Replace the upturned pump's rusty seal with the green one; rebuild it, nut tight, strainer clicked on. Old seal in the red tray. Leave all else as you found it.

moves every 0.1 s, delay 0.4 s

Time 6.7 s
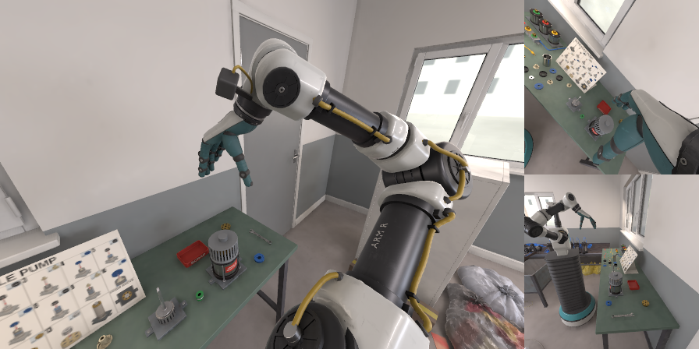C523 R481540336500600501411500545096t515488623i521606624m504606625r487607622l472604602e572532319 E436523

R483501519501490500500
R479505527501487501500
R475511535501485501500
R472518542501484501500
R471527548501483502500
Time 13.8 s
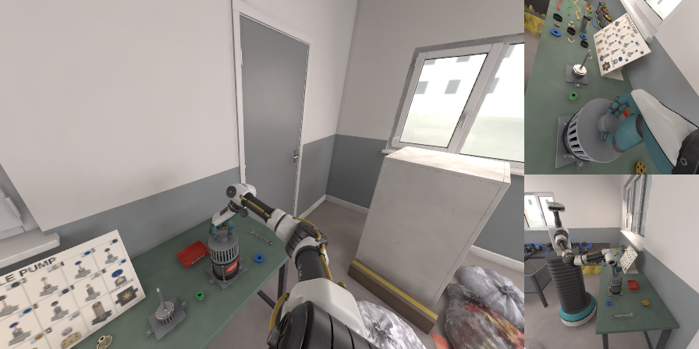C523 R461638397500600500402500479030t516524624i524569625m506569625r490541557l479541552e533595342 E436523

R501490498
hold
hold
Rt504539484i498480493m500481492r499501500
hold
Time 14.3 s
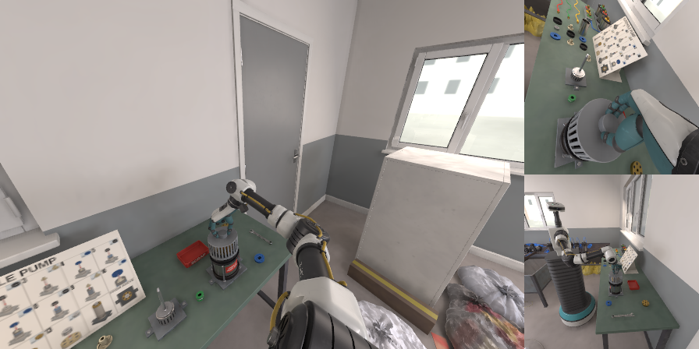C523 R461632397500600500402500479031t515524624i524569626m505570625r490543556l478541551e533592343 E436523

hold
R501488498t503537486i497481494m501482493
R501478499t503534487i497482494m501483493
R501467499t503533488i497483495m500484494
R500464498t503532489i497484495m499485494
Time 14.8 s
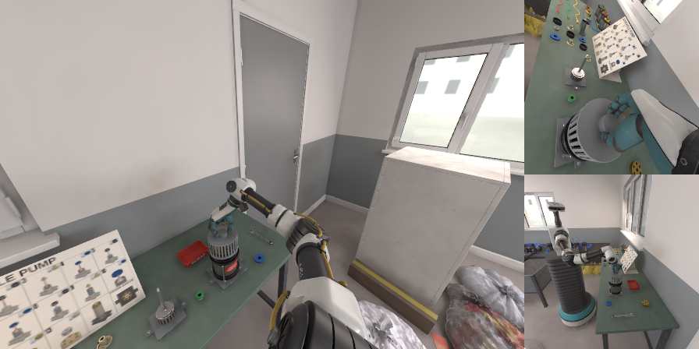C523 R461632397500600500402500479030t515524624i525568625m505570625r490543556l478541551e533593343 E436523

R500468498t503531489
R500476498t503530490i497485496m500486495
R500485499
R500492499
R500496498
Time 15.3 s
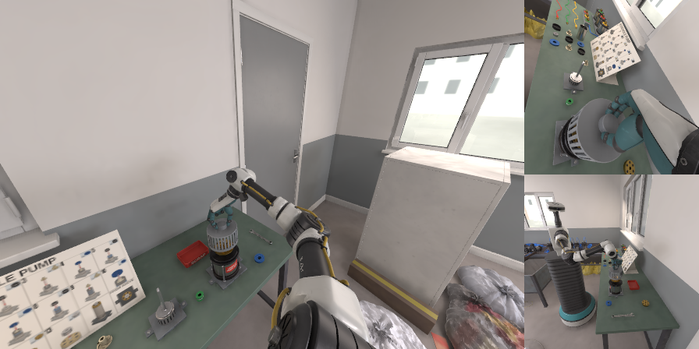C523 R461620397500600500402500479031t514523624i525568625m506570625r490543556l478541551e533588344 E436523

Rt504529491
hold
hold
B500498500
B500493502
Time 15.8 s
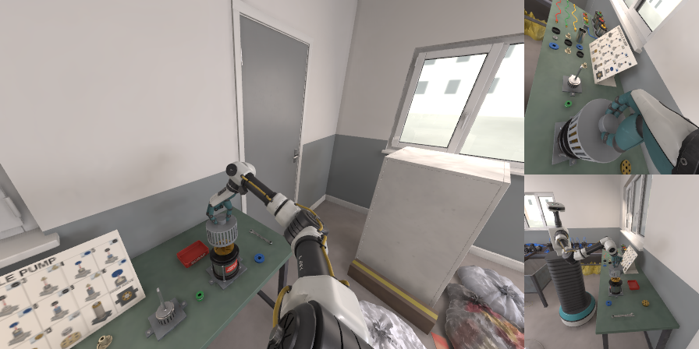C523 R461615397500600500402500479031t514523624i524569626m506570625r490543556l478541551e532587345 E436523

B499486504
B499478506
B498471508
B498464510
B498460511
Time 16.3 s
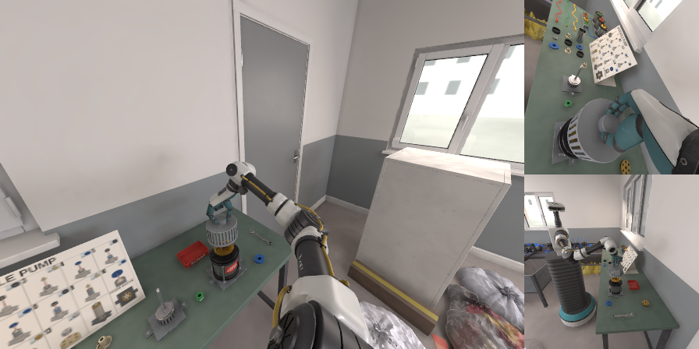C523 R461615398500600500402500479031t515523624i524569626m506570625r490543556l478541551e533587346 E436523

B498458512
B498457512
B498457512
B498458511
B498460511
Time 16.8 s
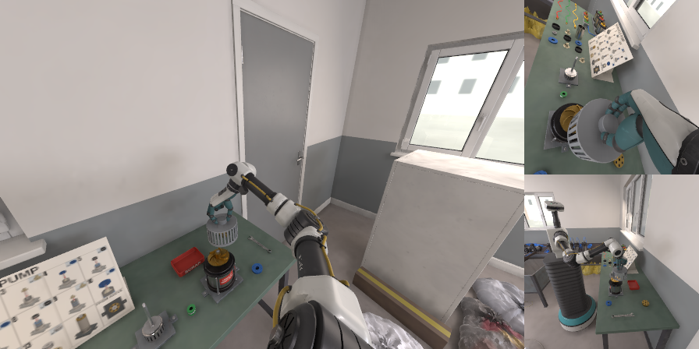C523 R461615397500600500402500479031t515523624i524569626m506570625r490543556l478541551e531587343 E436523

B499465510
B499471508
B499477506
B499485504
B500493502
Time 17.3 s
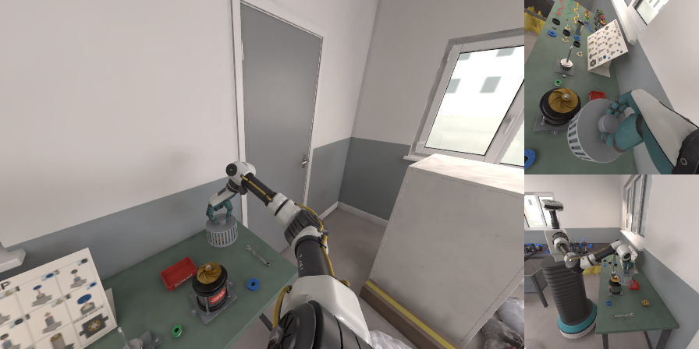C523 R460615397500600499402500479031t515523624i524569626m506570625r490543556l478541551e532587344 E436523

hold
hold
hold
hold
hold
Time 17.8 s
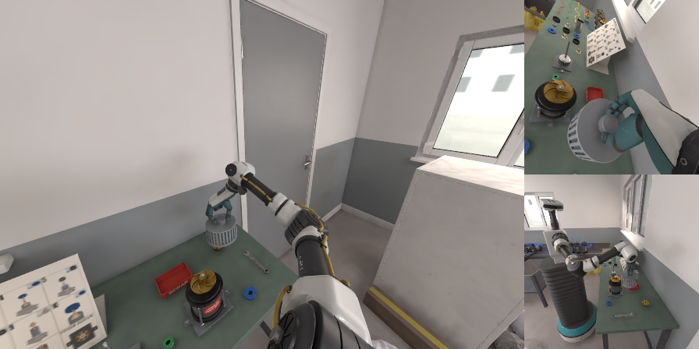C523 R460615396500600500402500479031t515523624i524569626m506570625r490543556l478541551e532587344 E436523

hold
hold
hold
E504503
E524518
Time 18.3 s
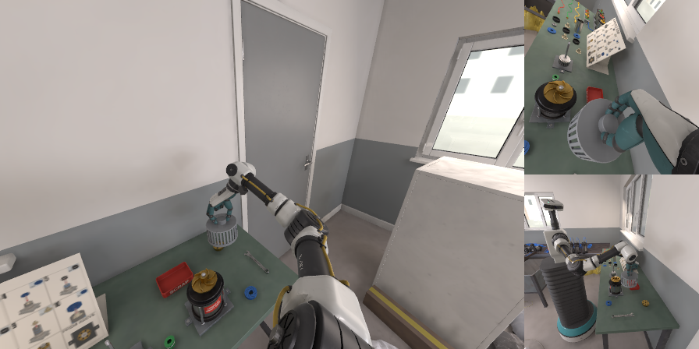C523 R461615397500600500402500479031t515523624i524569626m506570625r490543556l478541551e532587345 E436523

E554542
E584564
E598575
E591570
E563549
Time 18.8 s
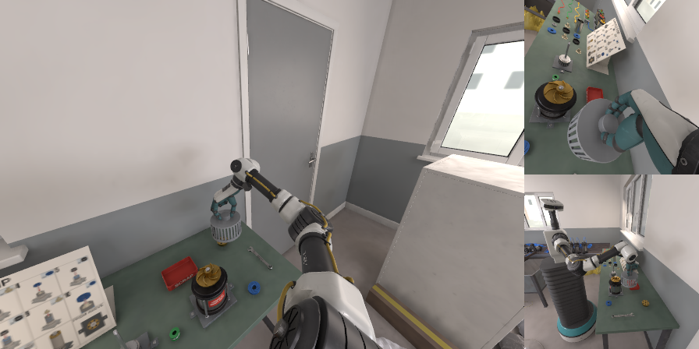C525 R469614399500600500401500484031t515523624i524569626m506570625r490543556l478541551e538586343 E439525

hold
hold
hold
hold
hold
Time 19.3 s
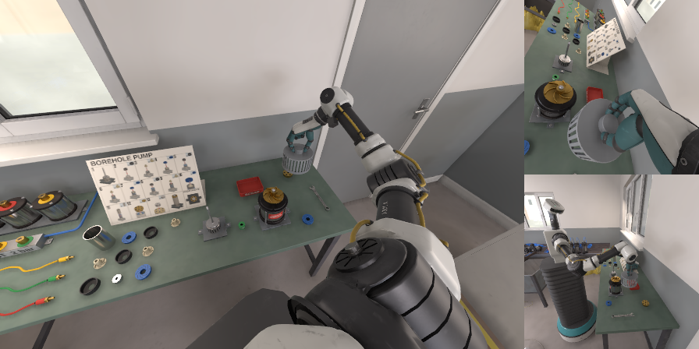C545 R547606397500600500404500528031t515523624i524569626m506570625r490543556l478541551e585578317 E464544

hold
R500508499
R500520499
R500536500499500500500
R500546500
R499554499
R500555497
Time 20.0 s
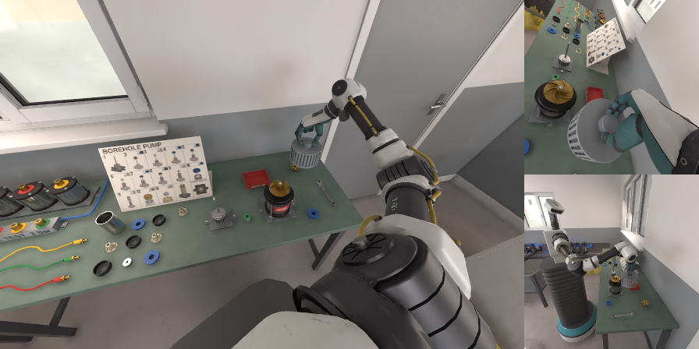C546 R549607397500600500405500530031t515523624i524569626m506570625r490543556l478541551e586578316 E465545

R500555497
R500553497
R499548497501500500500
R499539497
R499529498
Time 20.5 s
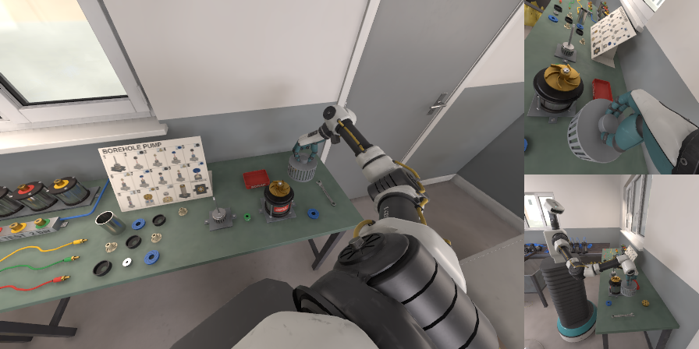C546 R550634397500600499404500530031t515523624i524569626m506570625r490543556l478541551e582590313 E465545

R499519499
R499510499
R500505498t505529490i497485495m500487495
R500501498501500499500
hold
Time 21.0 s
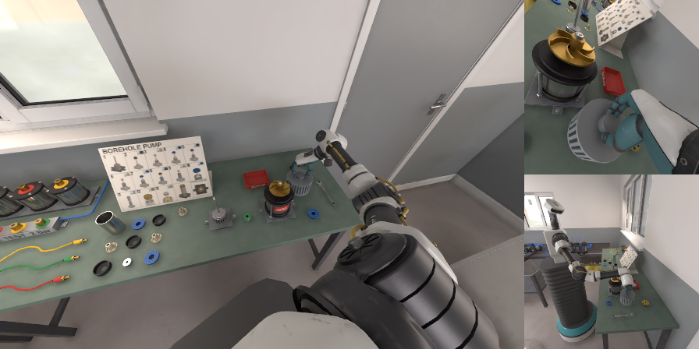C546 R550655396499600499404499530031t515523624i524569626m506570625r490543556l478541551e576598313 E465545

hold
hold
Rt502522494i498488497m500490497
Rt500508498i499496499m500497499
Rt500499500i500501500m500501500
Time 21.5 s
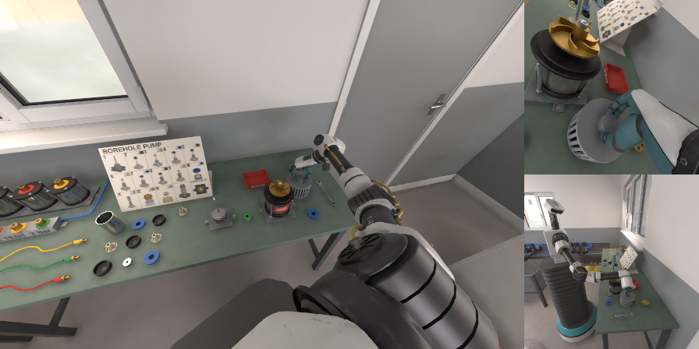C546 R549658396500600500404500529031t516523624i524569625m506569625r490543556l478541551e575600313 E465545

Rt500497500i500503500m500503500
Rt500496500i500505500m500505500
Rt499492500i500509500m500509500r500498503l500500503
Rt499494500i500506500m501506500r500499503l500499503
Rt499497500r500498506l501498506
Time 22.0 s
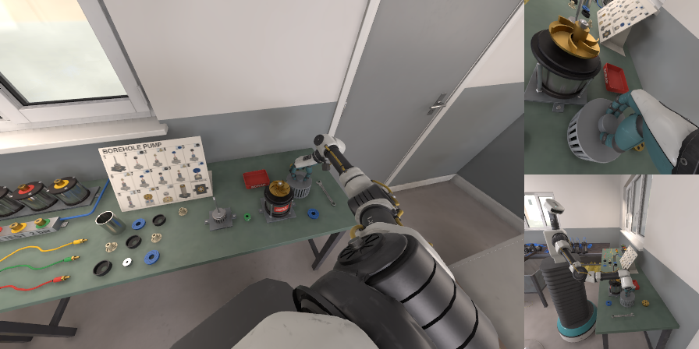C546 R550658396500600500404500530036t516521624i524571626m506571625r490543556l478541551e575600313 E465545

R499497499r500499504
R499488499t500501500r500500502l500500503
R500479498t500501500r500500502l500500502
R500475498r500500502
R500478498
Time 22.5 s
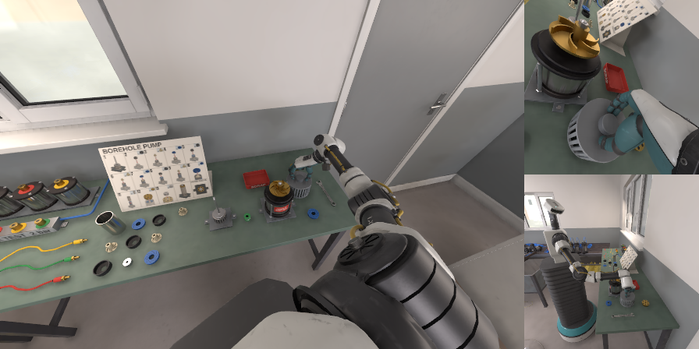C546 R550658396500600500404500530049t515514624i524578626m506579625r490541561l478540556e575600313 E465545

R500484499r500500502l501500501
R500491499
R499495499
Rr500499501
hold
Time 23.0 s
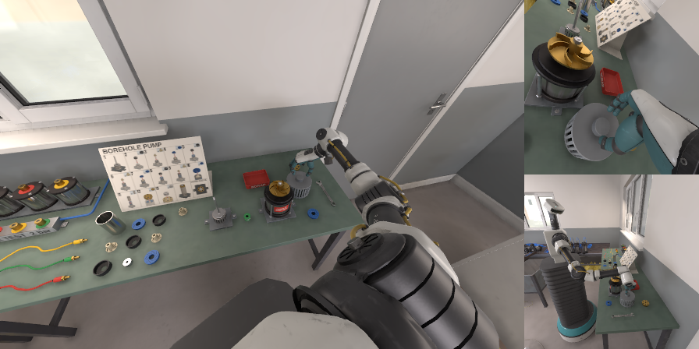C546 R550649396500600500404500530049t515515624i524578626m507579625r490541564l478539559e579596313 E465545

hold
Rt500499500i500501500m500499500
Rt499494501i498508501m499490497
Rt499484501i495518501m498472479
Rt500477499i494523498m499467459
Rt501480498i494518497m501479461
Rm501493473
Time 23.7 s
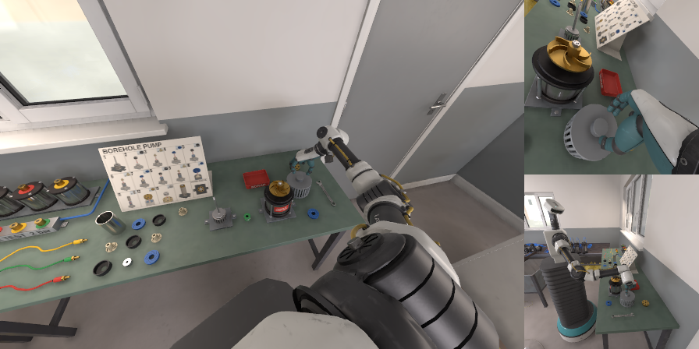C546 R550648396500600500404500530049t515515624i524579626m506578625r490540566l479539559e579595313 E465545

Rt500495499i498503499m501498491
Rm501500494
hold
R503498497498503499500t500512501i500484500
R508498495494508498500t500514501i500483498
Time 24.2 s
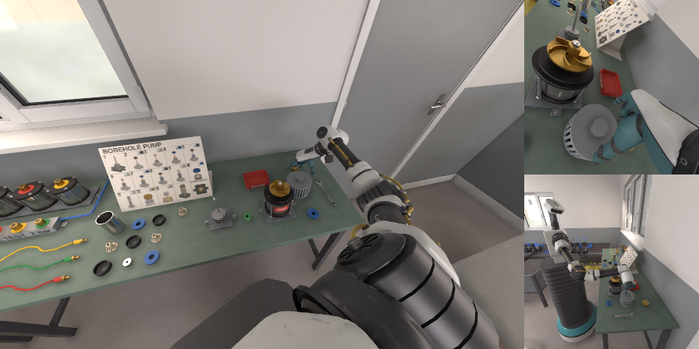C546 R550648396500600500404500530071t515488623i516606624m506543577r490540566l479539559e579595313 E465545

R515499492490515495500t500514501i500485494
R520499489486522493500i500486484
R524500487485527491500i501488486
R526501487485530489500t500500497i501490491
R526504487487531487500t500505493i501491498
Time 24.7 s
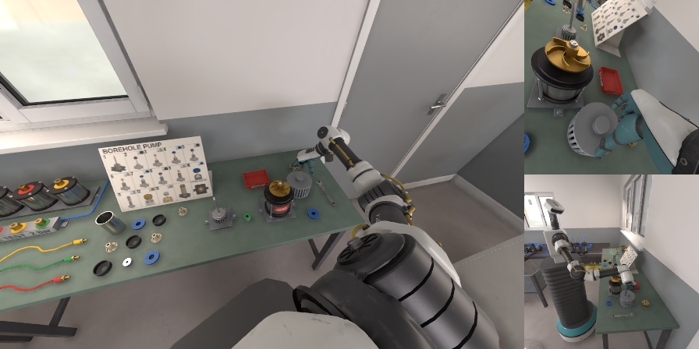C546 R553649395503600492408506540050t515501626i516587622m507544574r490540566l479539559e581595312 E465545

R525506487489532487500t501511485i501495500
R524508487492532487500t501511484i501495500
R523509488494533486500t500509489i500496500
R523511488495533486500t500508495
R523512488497534487500t501511499i500498500
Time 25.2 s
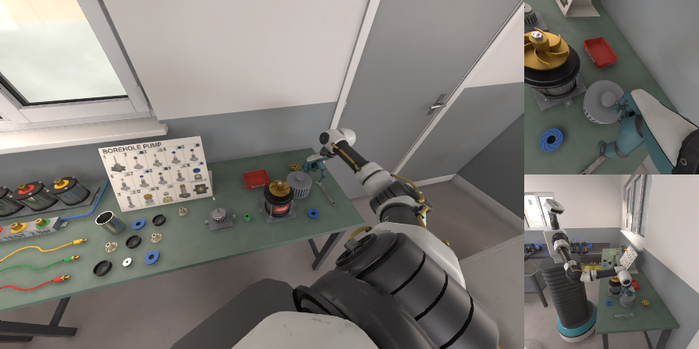C546 R565650388509594467438531572034t516508621i517571608m507544574r490540566l479539559e585592309 E465545

R523512488498534488500t501502499i501496498r500500499
R523512488500535489500t501500500i500499500r501500500
R523512487501535490500t500502500r500500501
R524512486503535490500r500500501
R525511486504535490500i500500499
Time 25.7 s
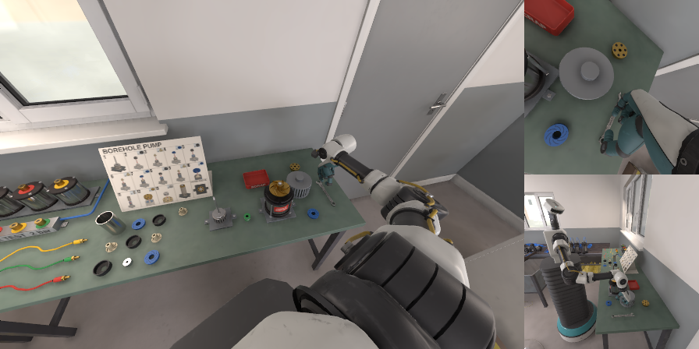C546 R578657382505588453501547588014t517525607i517565608m507544574r490540566l479539559e591592303 E465545

R526511486505534490500t500502500i500501500
R527510485507534490500
R526510484509533489500
R526509483511533489500
R525509481513532489500
